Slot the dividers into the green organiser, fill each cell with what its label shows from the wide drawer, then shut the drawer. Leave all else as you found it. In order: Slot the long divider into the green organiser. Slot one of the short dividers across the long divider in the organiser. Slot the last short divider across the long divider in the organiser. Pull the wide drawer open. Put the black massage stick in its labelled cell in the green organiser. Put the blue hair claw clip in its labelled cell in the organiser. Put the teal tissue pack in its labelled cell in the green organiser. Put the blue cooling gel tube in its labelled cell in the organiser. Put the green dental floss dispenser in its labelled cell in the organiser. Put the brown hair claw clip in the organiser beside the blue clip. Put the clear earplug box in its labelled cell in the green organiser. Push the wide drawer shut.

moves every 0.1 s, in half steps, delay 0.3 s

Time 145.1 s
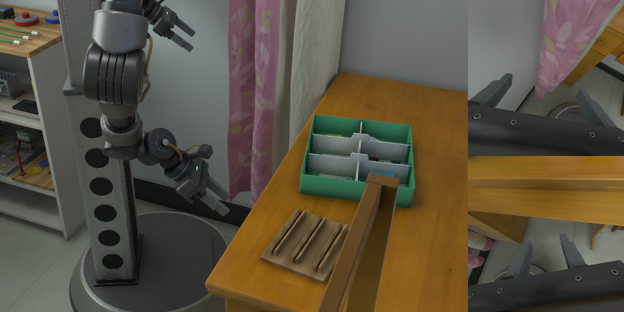C533 R494707510571571498497500400047e446608476 L464675680577564502501502400110e379578694

done
